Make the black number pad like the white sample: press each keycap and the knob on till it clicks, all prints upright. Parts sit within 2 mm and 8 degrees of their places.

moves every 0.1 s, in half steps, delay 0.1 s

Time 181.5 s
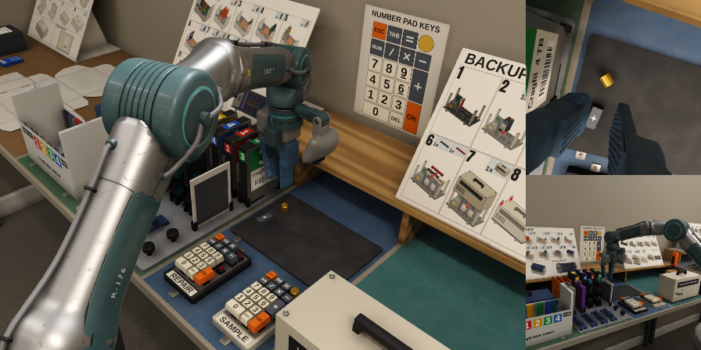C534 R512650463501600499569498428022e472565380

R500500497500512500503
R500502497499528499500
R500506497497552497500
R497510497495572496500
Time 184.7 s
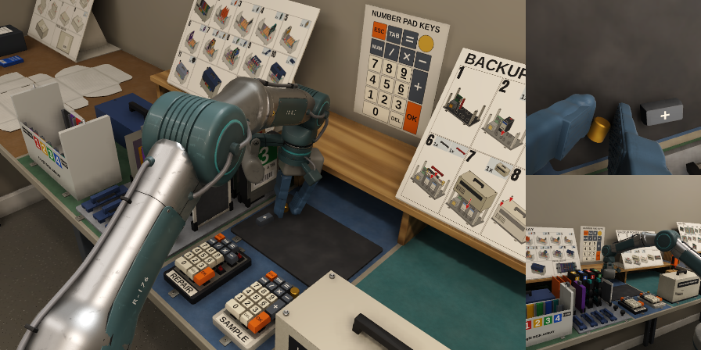C534 R510671466483598496404482477015e480580388

R501498496500500500493
hold
hold
hold
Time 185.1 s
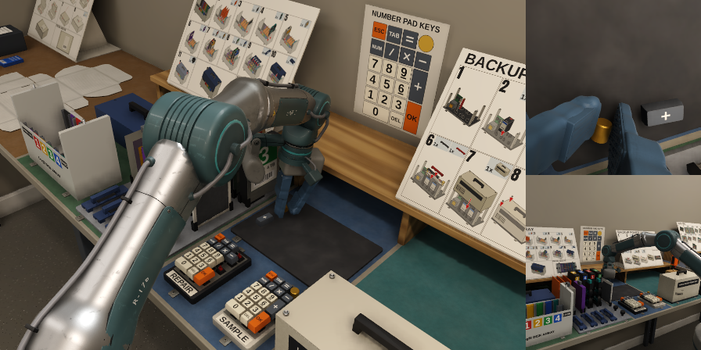C534 R511671465483598496404482477013e480580388

R499494498
R499488498
R499480498
R500472498
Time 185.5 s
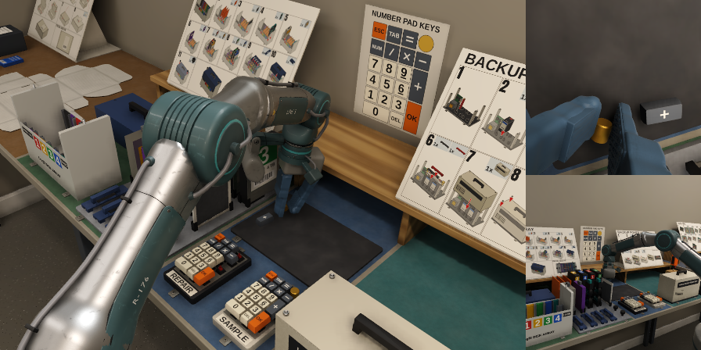C534 R511670465483598495404482477013e480579388

R500474498
hold
hold
hold
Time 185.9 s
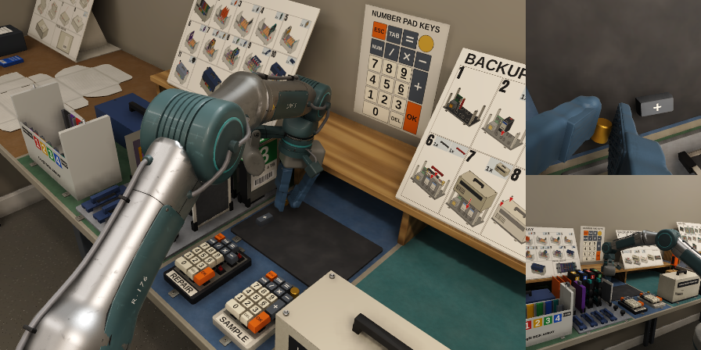C534 R511667466483598495404482477013e480578387

R502494490502498499500
R508492483502494499500
R518490471500480498500
R524494463501466498500
R530496457501452496500
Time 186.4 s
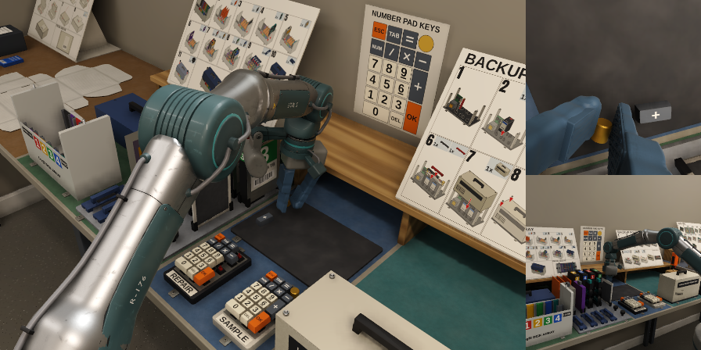C534 R513666462484599495407484467013e480575385

R534496453500442496500
R532496454496438494500
R534496455495436490500
R534494458491434482500
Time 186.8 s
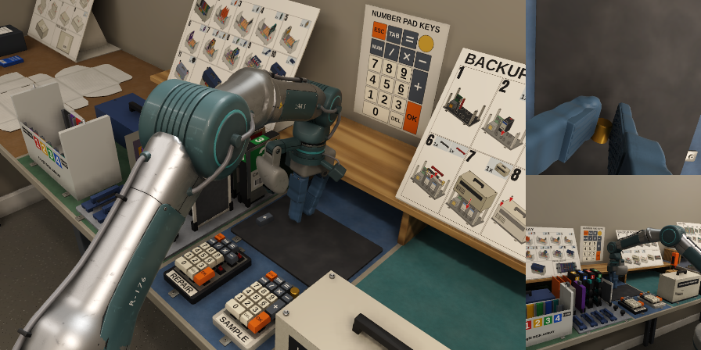C534 R520666453491599489427486433013e481572381

R535492458488434473500
R533492460486434465500
R532490463488434460500
R527492471491434458500
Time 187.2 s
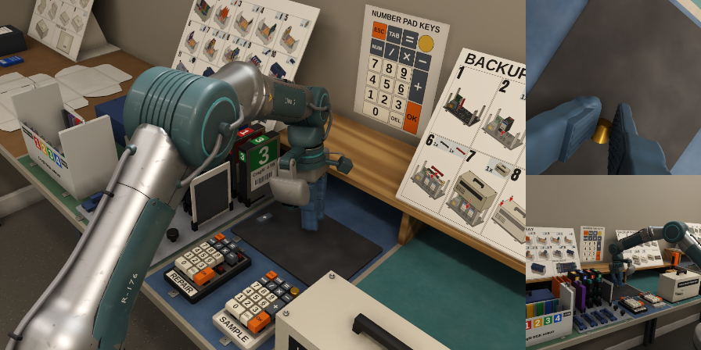C534 R527665445517597483463490408013e475565378

R519492482495434457500
R513492494502432455500
R504492502507434457500
R498496506510442461500
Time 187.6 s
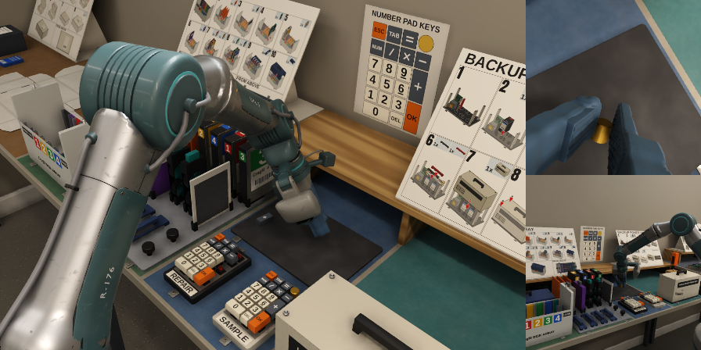C534 R532664442550586497507493400013e466555371

R495500505511452463500
R496504501512466464500
R496504499513480464500
R497502501513490464500
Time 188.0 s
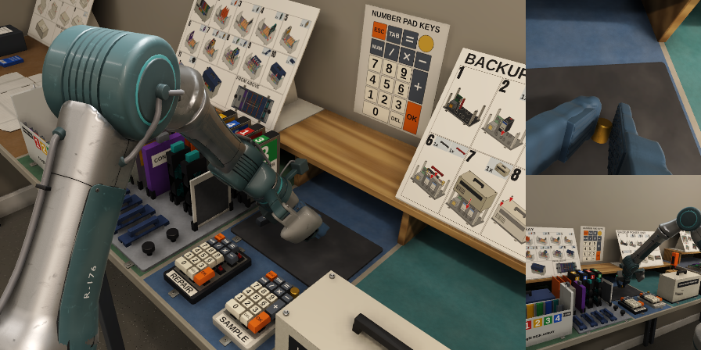C534 R532665443569569521534495406013e463552369

R500502500513496468500
R500500500510498476500
R499498497506500483500
R499498497505500491500
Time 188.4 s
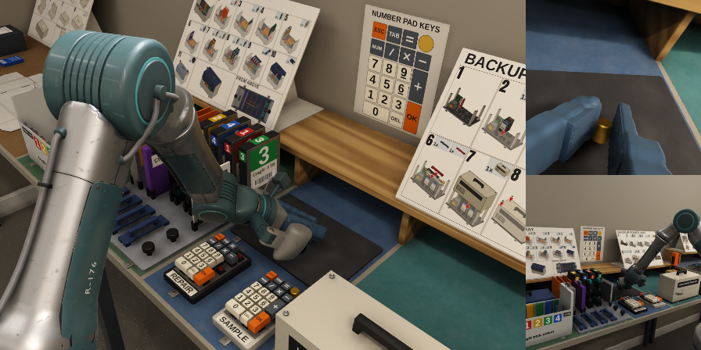C534 R532665444580552528536495407013e461555374

hold
hold
hold
hold
R499502497
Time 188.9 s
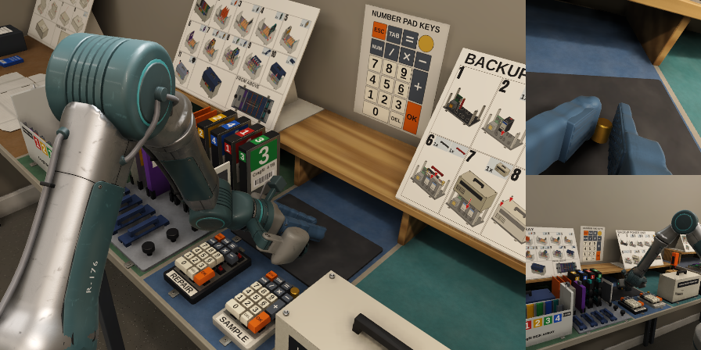C534 R531666444582550529536495407013e461556374

R499504497
R499506497
R501504498
R501504498
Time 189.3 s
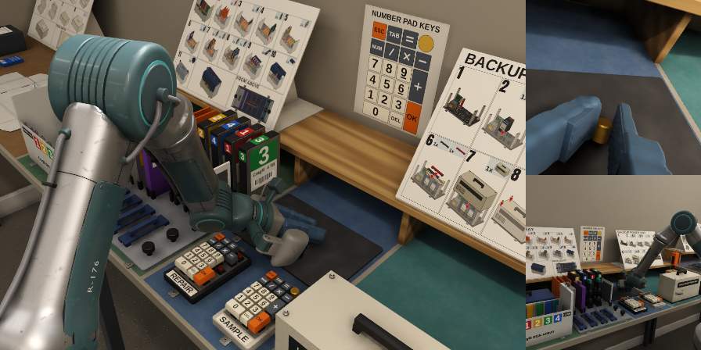C534 R531667444582550529536495407013e462557375

R499506497
R499498497
hold
hold
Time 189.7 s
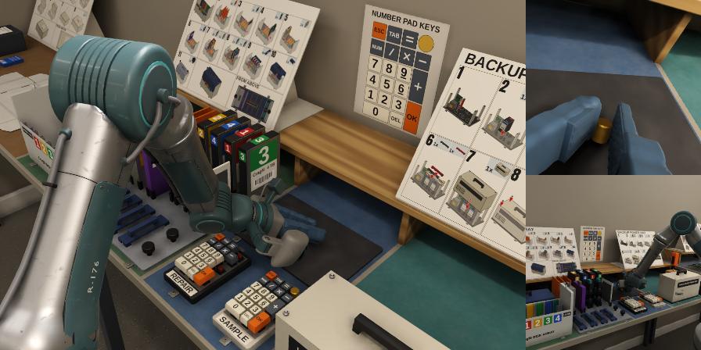C534 R531667444582550529536495407013e462557375

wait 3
R501498498500500500510
R501498498500500500505
hold
R499496497
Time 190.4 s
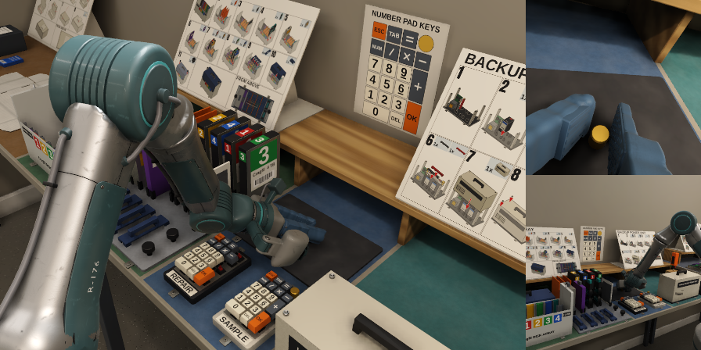C534 R532667444582550529536495407018e462557375

R499496497500500500506
hold
hold
hold
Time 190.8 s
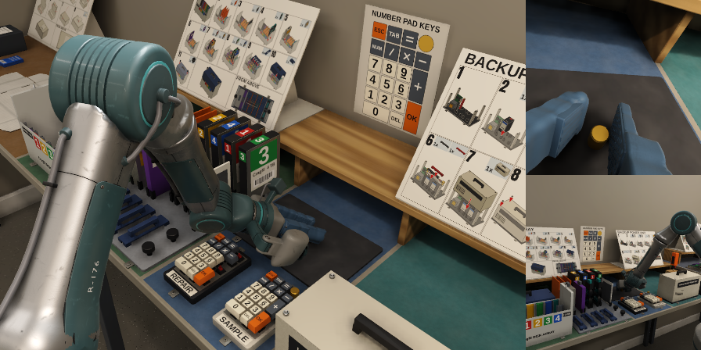C534 R531667444582550529536495407024e462557375

R500496496
R501494494
hold
hold
hold
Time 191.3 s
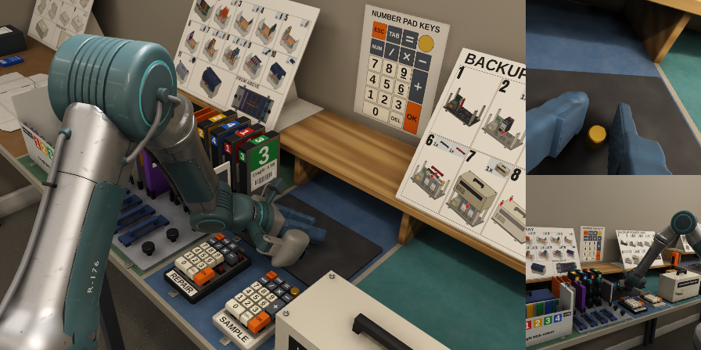C534 R532667443582550529536495407024e462556375

R499484497
R499472497
R499464497498500504500
R499470497498500508500
R499478497494502520500
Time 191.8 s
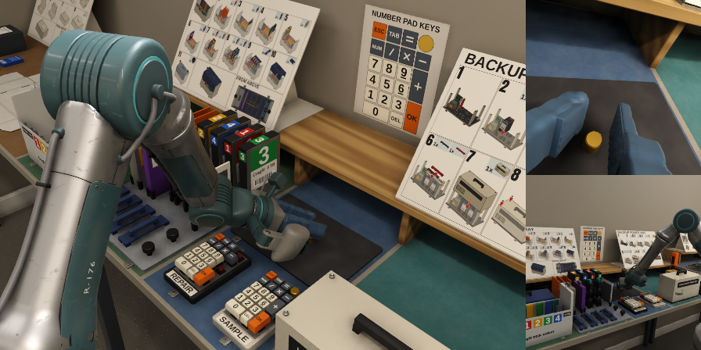C534 R531662443581551529536495407024e461553370

R497490496490502528497
R496494498487502538500
R496498498486502542500
R496496498487502542500
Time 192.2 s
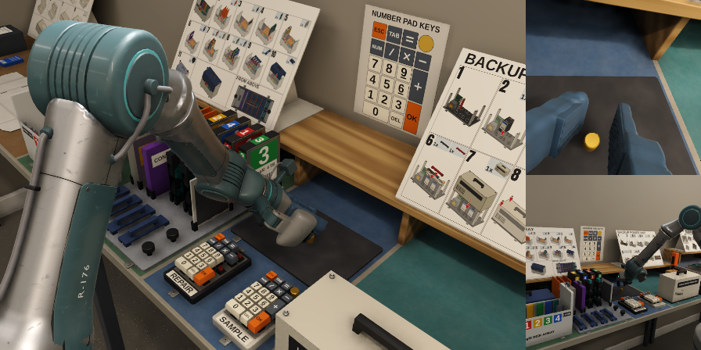C534 R531661443568570523536495407022e462549365

R495500498485500544500
R495504498483494543500
R494508498483486545500
R494510495480476544500
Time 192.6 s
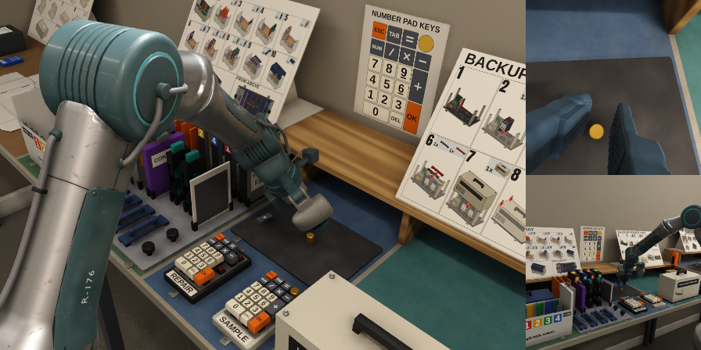C534 R530662443543589514539496408021e468551364

R494510495479468543500
R491512495477464540500
R490510496478462536500
R492508497483470527500
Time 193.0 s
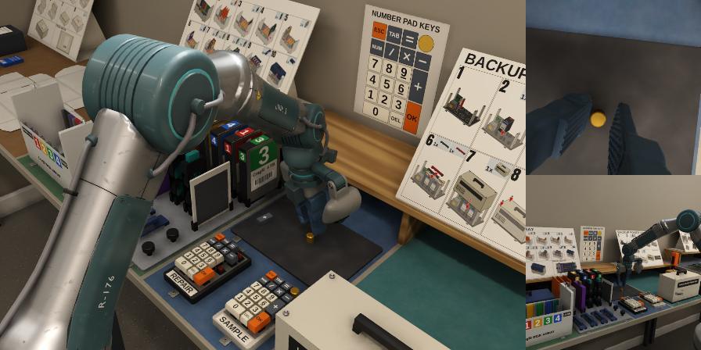C534 R528664443513599506560497420021e477557368

R497504495488480518500
R497500495492490509500
R497498497497496503500
hold
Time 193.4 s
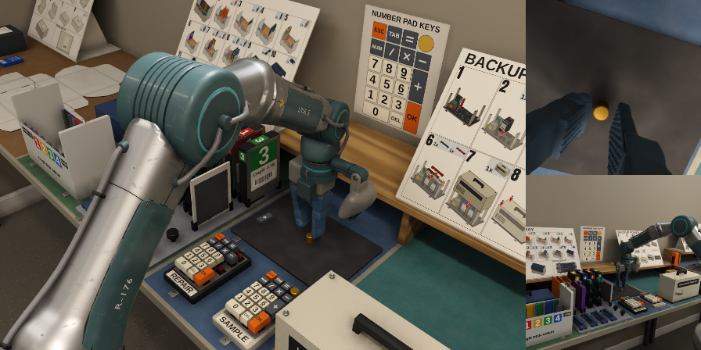C534 R527665442501600499570498428021e480561371

hold
R496500496
R491504494
R493510496
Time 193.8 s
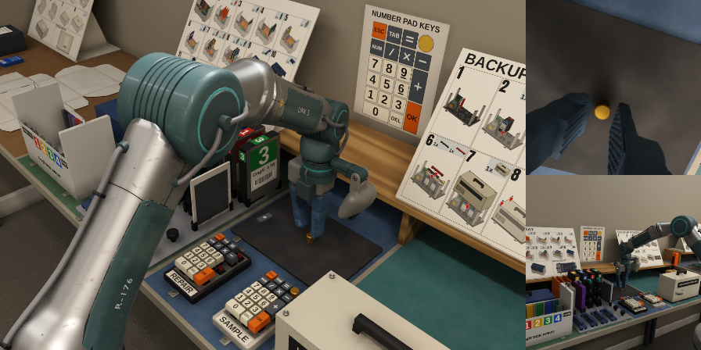C534 R527666442501600499570498428021e479561371

R497514497
R500522497
R500524497
R499516499
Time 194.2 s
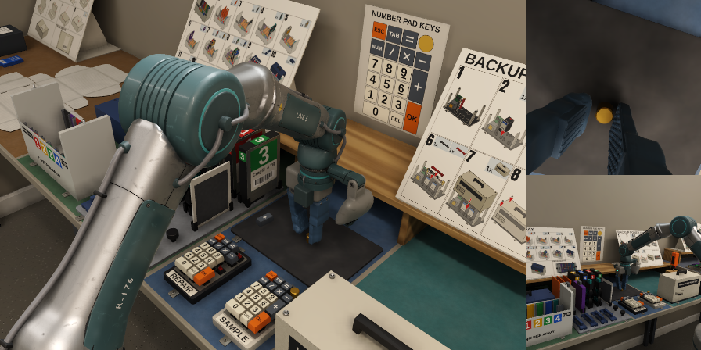C534 R526670442501600499570498428021e480562372

R497504500
hold
hold
R500496497500498500488
hold
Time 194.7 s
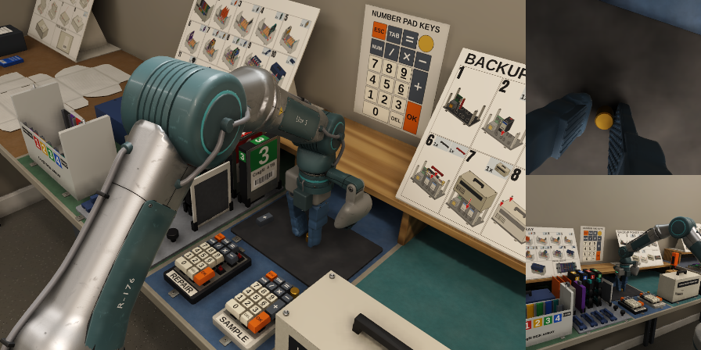C534 R526671442501600499570498428021e480562373

hold
hold
hold
hold
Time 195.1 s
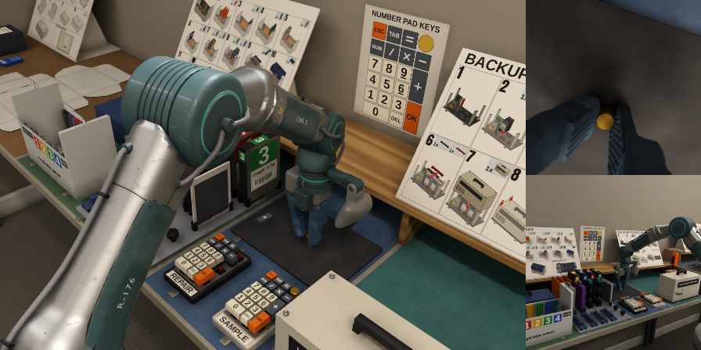C534 R526671442501600499570498429014e480562373

R500492497500500500494
R500468497
R497442497
R486436491
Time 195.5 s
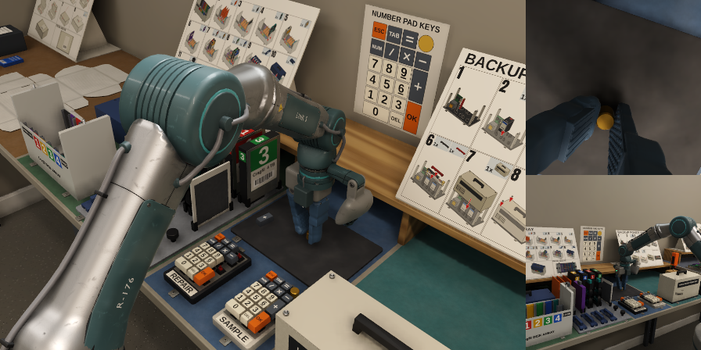C534 R526666442501600499570498429014e479560371

R467452484499502499500
R441474472
R416488459497500497500
R401494450497500497500
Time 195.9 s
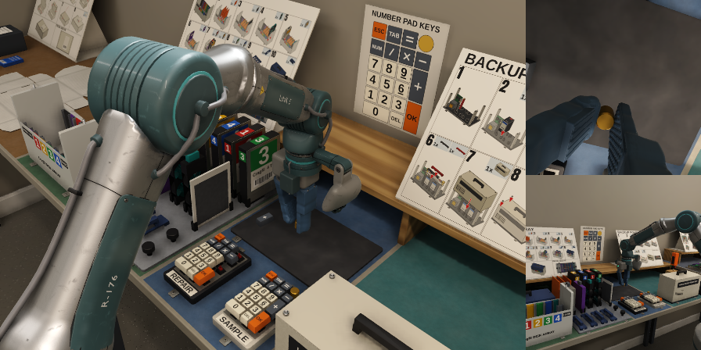C534 R515659437503600498570497429014e471552365

R396498448497500497500
R404502452496500499500
R415506458
R440510469497500500500
